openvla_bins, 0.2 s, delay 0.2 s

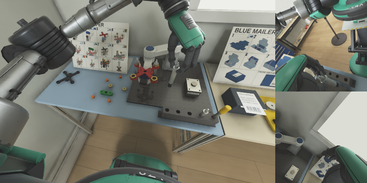R 289 -245 156, 3 60 80, 19 -79 59, 96, tips 15 -12 123, 21 106 124, 4 106 125, -13 107 122, -28 104 102. L 124 -80 326, 4 61 79, -60 -62 50, 13, tips 15 -33 124, 24 -63 125, 6 -60 125, -10 -42 56, -22 -42 51. Base. Head 11 45. Camera 482, -3 -60 -80

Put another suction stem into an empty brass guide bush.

128 128 128 128 128 128 255 128 128 128 128 128 128 128 128 128 128 128 128 128 128 128 96 112 137 128 121 119 1 128 128 128 128 128 128 128 128 128 128 128 128 128 128 128 128 128 128 128 128
